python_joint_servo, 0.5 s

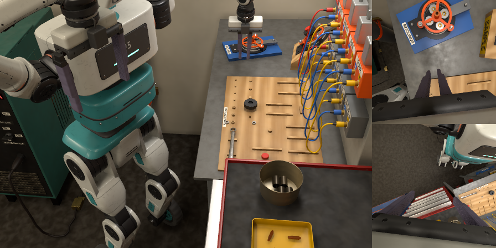R joints 159 42 -116 95 -39 110 -130, 330 -230 450, 0 0 -100, 0 100 0, 128. L joints 92 122 -96 116 87 -86 -63, 199 563 80, -1 1 -100, 85 53 0, 21. Torso joints 392. Base. Camera 944 -629 954, -51 55 -66, 77 63 -7
right.servo_j([2.780, 0.731, -2.026, 1.656, -0.683, 1.924, -2.262])
right.gripper.move(0.128)
left.servo_j([1.602, 2.121, -1.682, 2.031, 1.511, -1.510, -1.099])
left.gripper.move(0.021)
torso.move(0.392)
base.move(0.000, 0.000, 0.000)

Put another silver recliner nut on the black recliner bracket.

right.servo_j([2.781, 0.731, -2.025, 1.654, -0.682, 1.925, -2.263])
left.servo_j([1.614, 1.823, -1.706, 2.162, 1.511, -1.508, -0.174])
